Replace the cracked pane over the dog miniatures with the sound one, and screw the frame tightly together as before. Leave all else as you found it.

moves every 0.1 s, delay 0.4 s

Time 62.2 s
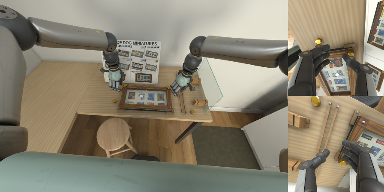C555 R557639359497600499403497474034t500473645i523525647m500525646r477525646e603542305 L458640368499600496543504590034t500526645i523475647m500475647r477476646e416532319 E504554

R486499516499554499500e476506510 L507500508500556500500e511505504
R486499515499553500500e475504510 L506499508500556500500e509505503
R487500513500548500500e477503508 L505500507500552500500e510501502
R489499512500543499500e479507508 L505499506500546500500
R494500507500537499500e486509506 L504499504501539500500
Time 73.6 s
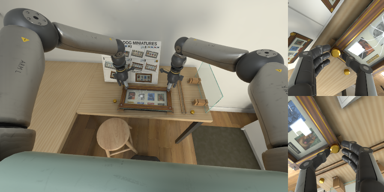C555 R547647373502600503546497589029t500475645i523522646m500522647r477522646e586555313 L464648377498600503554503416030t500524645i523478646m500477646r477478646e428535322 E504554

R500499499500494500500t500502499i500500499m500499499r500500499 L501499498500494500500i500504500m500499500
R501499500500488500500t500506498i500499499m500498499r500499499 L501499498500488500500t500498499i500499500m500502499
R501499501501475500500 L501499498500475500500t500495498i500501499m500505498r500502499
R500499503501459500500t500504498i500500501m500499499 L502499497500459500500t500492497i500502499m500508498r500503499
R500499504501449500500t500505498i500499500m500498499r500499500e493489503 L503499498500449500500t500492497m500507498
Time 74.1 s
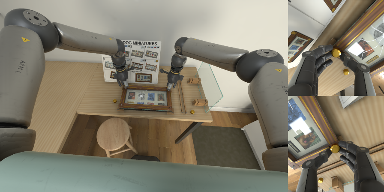C555 R547647373502600503543497590019t500480645i523515646m500516647r477516646e586555313 L464648377498600503557503418019t500519645i523483646m500482647r477485646e428535323 E504554

R499499504500446501500t500506498i500498500m500497499r500498500e491489504 L504499499500446500500t500492497r500503499
R498499504500445501500t500507498e488490503 L504499499500446500500t500491497i500504499m500509497r500503499
R496499503501445501500t500507498i500497499m500496499r500498500e488489503 L503499500500445500500r500503499
R495499502501445501500t500507498i500497499m500496499r500498500 L503499501500445500500m500510497
R494500501501445500500t500508497i500496498m500495499r500498499 L502499501500445500500
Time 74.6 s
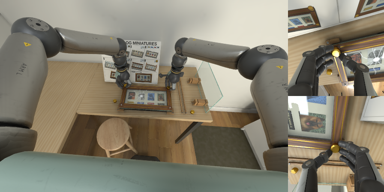C555 R548647375500600503476497597016t500482644i523515646m500516646r477516645e585552313 L465648376497600501596503472016t500516644i523485645m500482647r477487646e427540323 E504554

R494499500501446500500r500498499 L502499501500446500500i500504499m500510497
R494499499500445500500t500509497i500495498m500495498r500498499 L501499501500445500500e504511502
R494499498500445501500i500495499e486501503 L500499501500446500500e505505501
R495499497501446501500e490505502 L500499501500446500500e505501501
R496500496501445501500m500495499e490503502 L499499502500445500500
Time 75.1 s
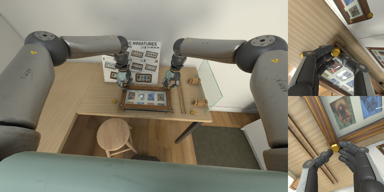C555 R546648377497600501404497528013t500484644i523514646m500514646r477513645e580546314 L467648377498600498573503569015t500515644i523486645m500483647r477490645e427548324 E504554

R496499495501445500500i500494498r500499500e491503502 L498499502500445500500e503504501
R496499494501445500500e493503502 L498500501499445500500
R497500494501446500500e493503501 L497499500499446500500e502503501
R499500493501445500500e495501501 L497499499500446500500
R500499493501445501500e496503500 L497499498500446500500e496503500
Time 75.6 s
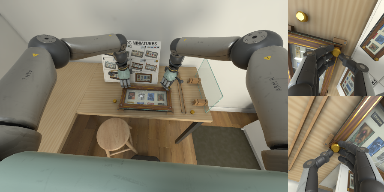C555 R543647377497600498428496431012t500485644i523515646m500515646r477512644e575543315 L467648379501600497477503597014t500516644i523486645m500484646r477490645e427550324 E504554

R501499494500446501500e497501501 L497500498500446500500e497502500
R502500494501446501500e498500500 L497499497499446500500e499501499
R503500494501445501500i500493498m500493498e502500500 L497499496499445500500e498501499
R503499495501446501500e502501500 L498500495500446500500e496501499
R504499496501445500500e502500500 L499499495500446500500e497500499
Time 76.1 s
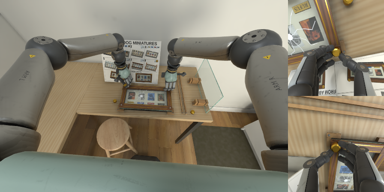C555 R543647374501600497522497403012t500485644i523515646m500514646r477511644e575543315 L466647380503600499405503531014t500516644i523486645m500484646r477490645e425551323 E504554

R504500497501445501500e503501499 L500499494500446499500e497503500
R505500498501445501500e504502499 L501499494500446499500e499502499
R505499499501446501500t500507498i500491497e503498499 L502499494500447500500e503499502
R504500500501445501500 L503499494500446500500e503502501
R503500501500445501500 L503499495500446499500e502506502
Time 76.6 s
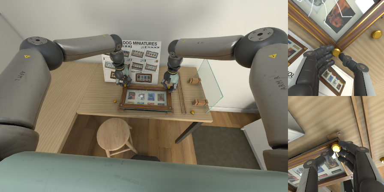C555 R544647372504600499595496470012t500485643i523515646m500515647r477511644e577542315 L464648380502600502426503433014t500516644i523486645m500484646r477490645e422551323 E504554

R502500501500457501500 L503499496500458499500
R500500500500479501500 L503499498500480500500
Rt500506498i500492497 L503500499
hold
hold
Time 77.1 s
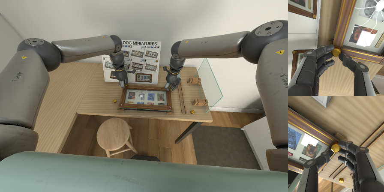C555 R547647373503600502576496565012t500485644i523515646m500515647r477511644e578538314 L463648378499600503517503401015t500516644i523486646m500484647r477490645e419552322 E504554

R498500499500501500500t500503499i500496499m500497499 Lt500495498i500502499m500504499
R498500499500502500500t500501500i500500501m500500501 Lt500501500i500501500m500501500
Rt500499500i500501500m500501500r500501500 L503499499500503499500i500499500m500499500r500499500
R498500499500503500500 L503499500500505499500
R498499499500510500500t500499500i500501499m500500499r500502500 L502499500501510500500t500501500i500499500m500499500r500498500
R498498498500518500500t500498499m500501499r500502500 L502498500501518500500i500498500r500498500
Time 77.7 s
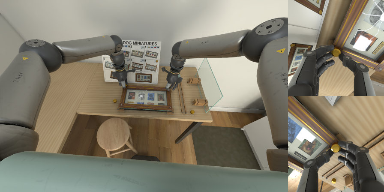C555 R547647373503600502569496572013t500485644i523515646m500515647r477511644e578536314 L463648378499600503527503404015t500516644i523486645m500484647r477490645e420553322 E504554

R497497498500534500500t500495500i500505500m500504500r500506501 L501497501500534500500t500504499i500495500m500495499r500494500
R496497498500548500500t500491500i500507500m500508499r500509501 L501497502500548500500t500508499i500493500m500493499r500489501
R496498498499554500500m500507499r500509501 L501497502500554500500t500508500i500493501r500490502e509487502
R496499499499554500500m500504499r500507501 L502499502500555500500t500504501m500498500r500493502
R496499500500555499500m500501500r500504501 L502499502501555500500r500496501
